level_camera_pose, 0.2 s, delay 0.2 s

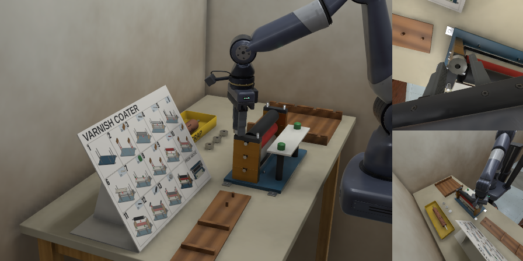R 128 543 1399, -1 100 -1, -19 0 98, 40. Base. Camera 705, 1 37 93, 100 -2 0
R532636600499600499481500598040 B500500500

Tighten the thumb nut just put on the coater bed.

R532636600499600499418500557040
